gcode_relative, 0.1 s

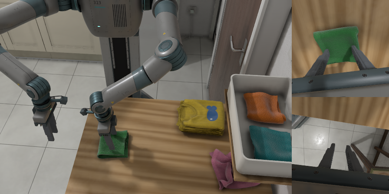R 648 -226 137, 10 0 -99, 99 -7 10, 35. L 612 20 48, 0 12 -99, -100 2 0, 72. Base. Camera 1388 198 1184, -68 -2 -74, -2 100 -1

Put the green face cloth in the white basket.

T2 G91 G1 X0.0 Y-0.1 Z-6.2
